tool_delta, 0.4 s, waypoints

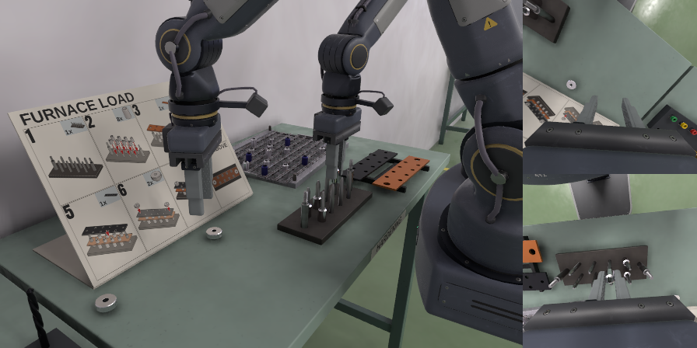R 144 309 745, 0 100 0, -59 0 -81, 16. L -92 272 548, 0 100 0, -13 0 -99, 44. Base. Camera 418, 0 39 92, 100 1 0

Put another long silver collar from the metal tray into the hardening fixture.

R499499518500500500484 L500500500 B500500500
